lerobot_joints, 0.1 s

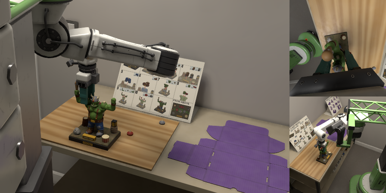R joints 77 75 -103 126 -110 88 -18, 630 -62 1025, 0 1 -100, 94 -34 0, 46. Torso joints 572. Base. Camera -626 -253 1651, 90 -3 -43, 0 -100 7
{"j1.pos": 76.8, "j2.pos": 75.3, "j3.pos": -103.0, "j4.pos": 126.4, "j5.pos": -109.5, "j6.pos": 88.2, "j7.pos": -18.4, "grip.pos": 49, "t1.pos": 571.6, "forward.pos": 0.0, "left.pos": 0.0, "turn_left.pos": 0.0}

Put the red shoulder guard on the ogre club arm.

{"j1.pos": 76.6, "j2.pos": 78.1, "j3.pos": -98.3, "j4.pos": 128.0, "j5.pos": -104.5, "j6.pos": 90.5, "j7.pos": -17.8, "grip.pos": 49, "t1.pos": 571.9, "forward.pos": 0.1, "left.pos": -0.2, "turn_left.pos": 0.0}
